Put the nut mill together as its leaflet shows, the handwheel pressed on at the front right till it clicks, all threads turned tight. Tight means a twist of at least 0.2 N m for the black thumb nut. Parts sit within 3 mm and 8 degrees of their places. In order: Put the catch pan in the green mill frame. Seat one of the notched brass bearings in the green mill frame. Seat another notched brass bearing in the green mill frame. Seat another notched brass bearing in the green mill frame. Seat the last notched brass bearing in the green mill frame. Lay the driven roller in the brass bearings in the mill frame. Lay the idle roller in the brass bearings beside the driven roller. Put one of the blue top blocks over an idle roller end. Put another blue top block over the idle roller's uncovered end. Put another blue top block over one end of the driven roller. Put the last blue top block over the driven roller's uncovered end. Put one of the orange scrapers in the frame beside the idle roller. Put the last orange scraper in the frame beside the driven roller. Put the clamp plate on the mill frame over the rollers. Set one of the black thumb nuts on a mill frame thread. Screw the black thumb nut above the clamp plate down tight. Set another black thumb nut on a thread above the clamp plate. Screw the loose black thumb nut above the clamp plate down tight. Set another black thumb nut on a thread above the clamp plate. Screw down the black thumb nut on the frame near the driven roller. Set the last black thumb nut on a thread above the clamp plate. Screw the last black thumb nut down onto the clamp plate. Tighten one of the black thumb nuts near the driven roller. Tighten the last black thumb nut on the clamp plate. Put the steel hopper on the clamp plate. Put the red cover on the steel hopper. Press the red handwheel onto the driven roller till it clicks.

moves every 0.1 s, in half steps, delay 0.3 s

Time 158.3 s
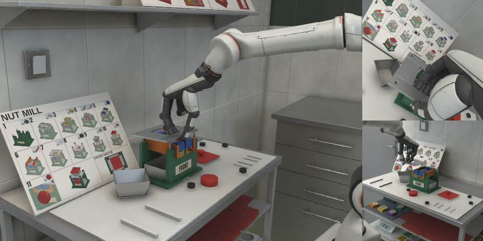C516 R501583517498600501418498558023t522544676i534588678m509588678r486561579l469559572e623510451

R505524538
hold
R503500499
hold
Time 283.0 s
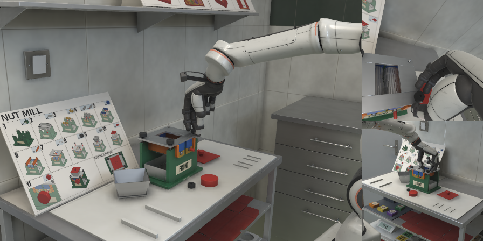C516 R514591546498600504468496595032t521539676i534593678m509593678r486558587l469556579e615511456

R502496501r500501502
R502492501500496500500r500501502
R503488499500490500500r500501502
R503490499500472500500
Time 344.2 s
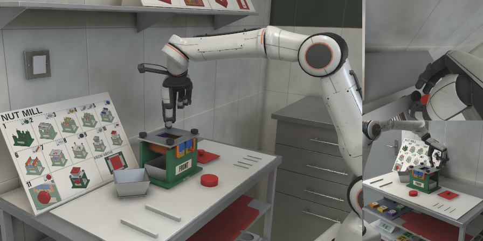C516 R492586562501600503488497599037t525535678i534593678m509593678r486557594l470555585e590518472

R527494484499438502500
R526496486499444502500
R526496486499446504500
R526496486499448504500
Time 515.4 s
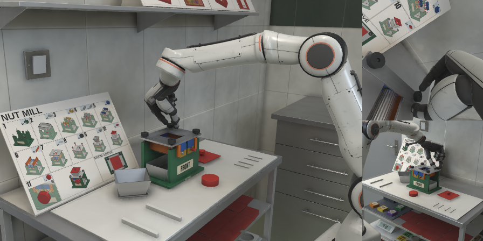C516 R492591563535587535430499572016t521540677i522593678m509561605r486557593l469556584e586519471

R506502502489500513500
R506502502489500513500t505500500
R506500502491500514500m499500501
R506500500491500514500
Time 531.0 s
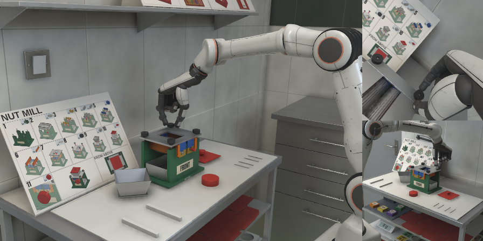C516 R494591564498600501415497553009t520548676i522594678m508562606r486557594l470555585e598516475

R497502497500538500500t503510497i501488497m500500498r500500498l500500498
R497502497500538500500t505524492i503474492m501499495r500500496l500500496
R499502497503536499500t506536484i506464485r500500496l501500496
R499502497503526499500i505466486m500500495r500500496l501501496
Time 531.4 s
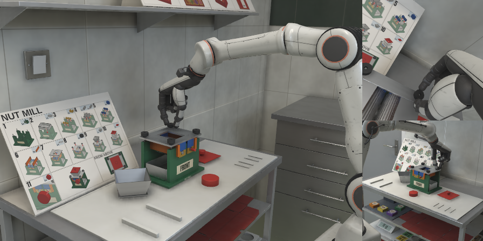C516 R494591564498600502433497574007t519550676i522594678m508562606r486557594l470555585e598516473

R501500498503516499500t508535485i505465486m500500495r500500496l501501496
R501500498500510500500r500501496
R503500499500510500500t510535485m500500496r500501496l501501497
R499500497500510500500m500500496r500501496l500501497
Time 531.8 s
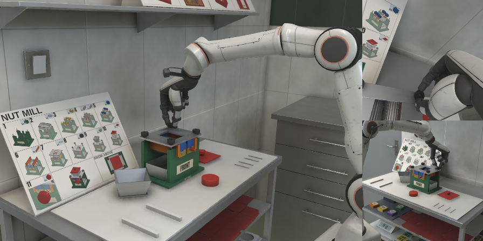C516 R493591564499600503451497587002t516552675i523590677m509561600r486557589l470556580e596516472

R497500497500508500500
R497500497500508500500t510535485m500500496r500501496l500501497
R499500497500508500500
R497500497500508500500t512535485m500501497r500501497l500501498
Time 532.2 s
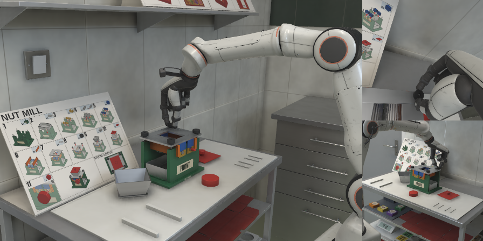C516 R494591564499600503458497591001t518552675i530589677m509561594r486558584l470557576e595516472

R497500497500510500500m500502498r499502498l500501499
R499500497500510500500
R499500497500508500500t514535485m500502499r499502499
R497500497500508500500
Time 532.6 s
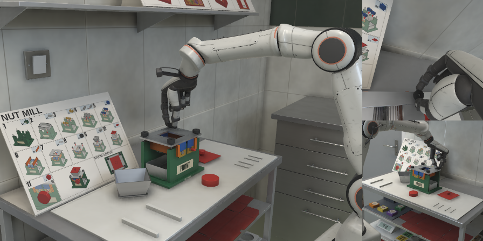C516 R494591564500600503464497593002t517552675i530589677m509562591r486559580l469558573e594517472

R497500497500510500500t516536484
R497500497500510500500
R498500499500508500500
R498500499500506500500t518535484i498466485
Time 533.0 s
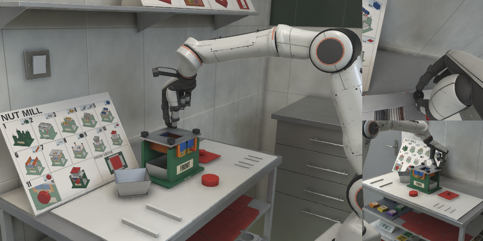C516 R494591564500600503470497595003t516552675i530588677m509564589r485561579l469559573e593517472

hold
Rt519536484i496466485
Ri491466483
R496500499500498500500t516529489i493466484
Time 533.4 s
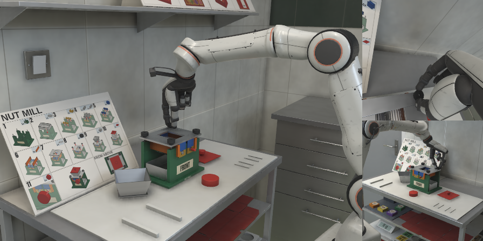C516 R494591564500600503475497597001t517553675i536586677m509564589r485561579l469559573e592518472

R508496501501492498500t511512497i505485495
R511494500500482500500t506501500i514498500
R507494498500464500500t504500500i511499500
R503496499500448500500
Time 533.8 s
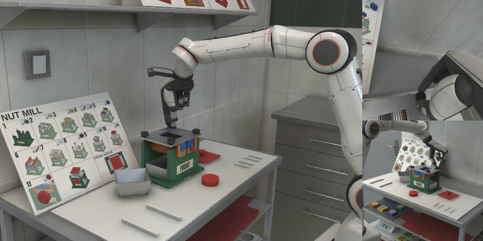C516 R492591563500600503473497596003t513551675i525587677m509564589r485561579l469559573e592518472

R504496501499444502500
R506496502501446503500t501497500i497504501m500499504r500499502l500499502
R506496502501448503500t502494500i495505501m500498507r500497504l500500503
R504496501499452504500t502494500i495503500l500500503
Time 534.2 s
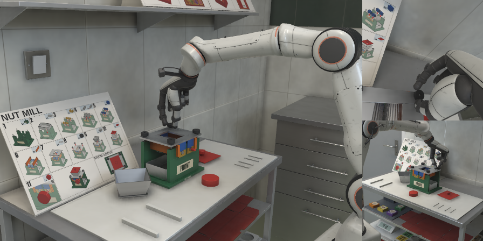C516 R493591563501600503445498583004t518550675i538587677m509564589r485561579l469559573e596516472

R504496501499458504500t501493501i494502500m500499506r500499506l501499502
R504498501499470502500t501496501i494502500m500500507r500499506l502497505
R502498501499486502500t501497501i493502501m500500507
R503498499i495501500r500500503l501498504
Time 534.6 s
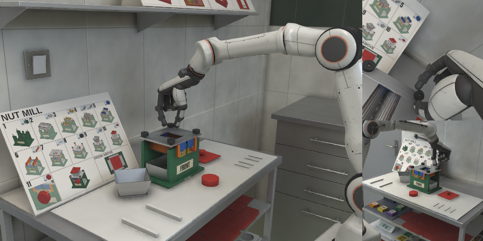C516 R494591564499600503418498558011t520544675i533591678m509562596r486558583l468559575e598516475

Ri496499500r500500503l500500502
Rl500500503
Rt501506500i497501500m500500502r500500504l501500504
R503500499t501505500l501500503
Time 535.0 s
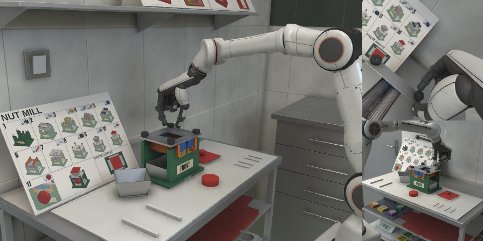C516 R494591564498600503413497549016t521541677i525593678m509562603r486557589l470556580e598517476

R503502499500502500500t500505500
Rt500504500
R501502498500508500500t500504500
R501502498500522500500t500505500
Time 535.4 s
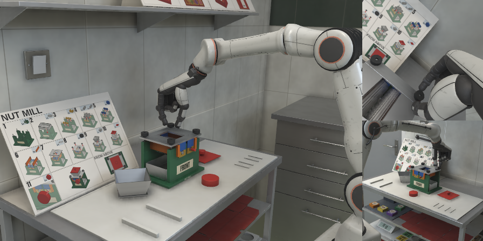C516 R494591564498600503413497549012t521545677i522595678m509562605r486557594l470556584e598517476

R501502498500534500500t500505500
R499502497500538500500t501505500
R499502496502538501500t501501500i499498500
R499502497502538501500t503514495i502485496m500500498r500500498l500500498
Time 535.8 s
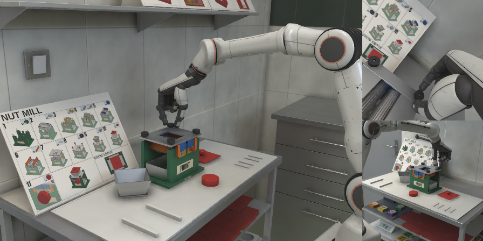C516 R494591564498600502419497559008t520549677i522595678m509562605r486557594l470556584e598516474

R497504497500536500500t505527489i504471490m500499495r500500496l500500496
R497502497501536498500t506537483i506463485r500500496l501500496
R499500497503538499500m500500495r500500496l501501496
R499500497503538499500t509536484m500500495r500500496l501501496
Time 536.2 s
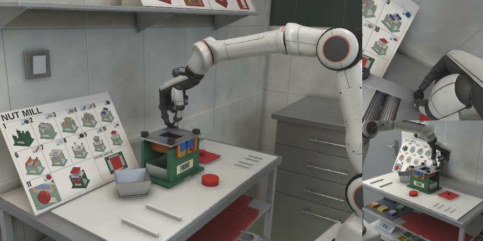C516 R494591564499600502439497579004t519551676i522592678m509562604r486557593l470556583e597516472

R500500500501532498500t511535485r500501496
R502498501501520498500t513535485m500500496r500501496l500501497
R504498501500514500500t515535485m500500496r500501496l500501497
R504498499500510500500
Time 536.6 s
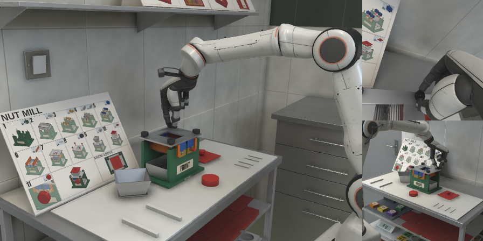C516 R493591563500600503462497592002t513553675i521591677m509562597r486557587l470557578e593517472

R504498499500510500500t516536485m500500496r500501496l500501497
R504498499501512498500
R504500499501512498500t517536485m500501497r500501497l500501498
R504500499500510500500i506466487m499502498r499502498l500501499
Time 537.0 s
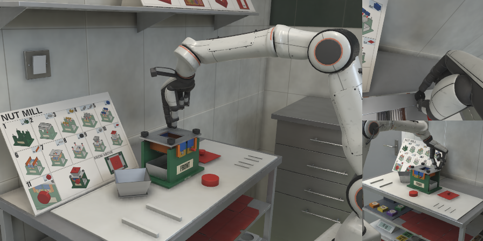C516 R493591563500600503471497596002t513553675i522590677m510562593r486558583l470558575e592517472

R503498499500510500500
R496500499500510500500
R494500498500510500500
R494500498500510500500
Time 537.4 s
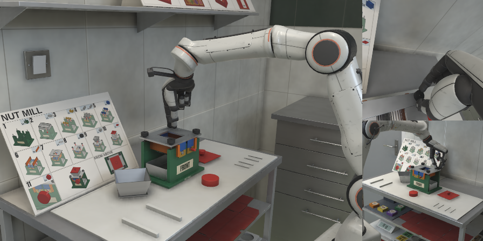C516 R494591564501600503478497598002t517553675i522589677m509563589r486560580l469559572e591518473

R494500498500508500500
R495500496499508502500t515536484i506468487r500501499
R495500496501510503500
R494500498502510501500
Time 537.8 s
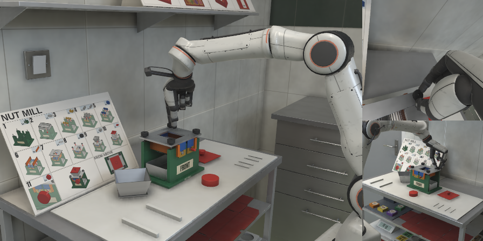C516 R494591564501600503486497599002t516553675i522589677m509564589r486560580l469559572e589519473

R492498497500506500500
hold
hold
Rt513527489i502475491
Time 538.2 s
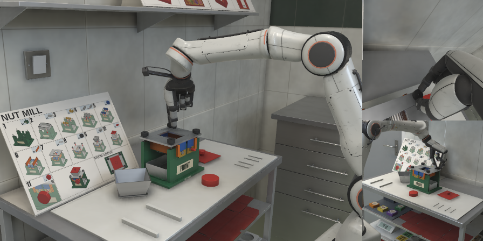C516 R494591564501600503492497600001t516554675i524589677m509564589r486561579l469560572e588519473

Rt504509497i500491497
Rt500499500i500501500
Rt501499500
Rt502499500i501502500
Rt503498500i501502500
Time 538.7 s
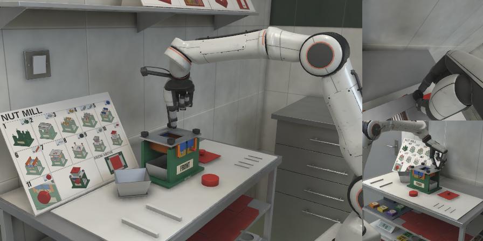C516 R493591564501600503493497600004t514552675i523590677m509564589r486561579l469560572e587520473

Rt503497500i501502500
Ri501502500
Rt503499500i500501500
R504496499500492500500
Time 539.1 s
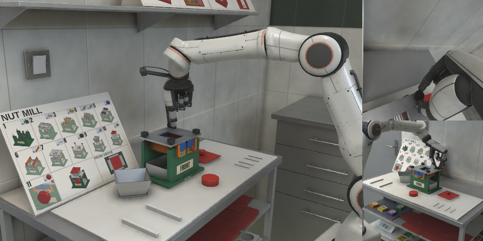C516 R493591563501600503493497600008t514549675i524593677m509564589r486561579l469560572e587520473

R504494499500480500500i500498500
R506494500500460500500i500497500
R506494500500446500500t499500500i500496500
R506496500499440502500i500496500r501500500l499500500
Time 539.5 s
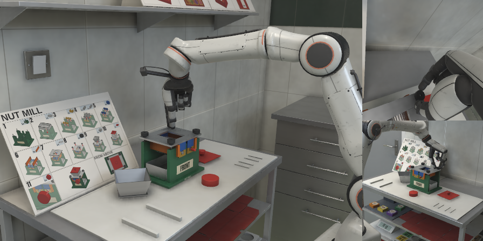C516 R493591563501600503486497599010t517548675i524594678m509564589r486561579l469560572e589519473

R504498499501440503500i500496499
R506498500501442504500t499501500i500495499
R506496500499446504500r499500500l501500500
R504496499499448504500
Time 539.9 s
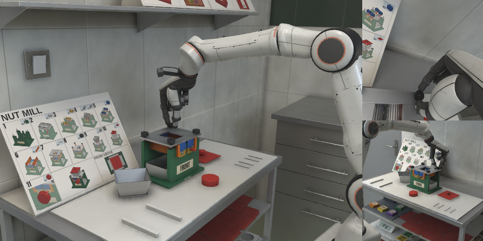C516 R493591564501600503446498584009t516548675i524592678m509564589r487561579l468559572e596516472

R503498499499450502500i501495499
R504498499499448502500i501494498
R504498499499448504500
R503498499497456503500i501493498
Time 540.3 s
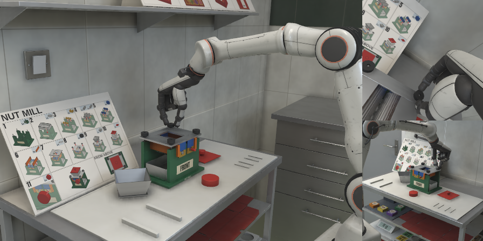C516 R494591564500600504418498557008t516549675i523592678m509564589r486561579l468560572e598516475

R503496499497466501500
R503498497497482501500i501493499
hold
hold
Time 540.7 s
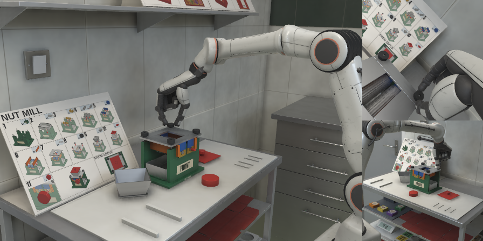C516 R494590564498600503404497528007t515549675i524590677m509564589r486561579l468560572e596518480

hold
R505502498500498500500t506499502i498500500m500498517r500496515l502496513
R505504498t506501501i497502500
Rt505502501i498502500r500498512
R504504499498502499500t502505500i499501500
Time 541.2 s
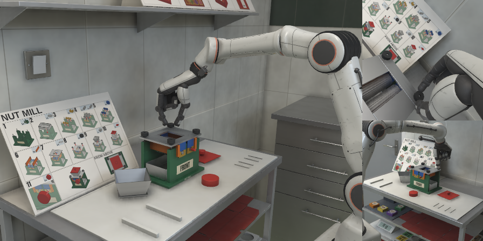C516 R494590564497600502403497526007t515549675i524590678m509564589r486560579l468559572e596519481

R503502499498516499500t501504500
R501504498498530499500t501504500
R499504496500536500500t502512496i502486496m500500498r500500498l500500498
R499504496502538501500t505526490i504472491m500499495r500500496l501500496
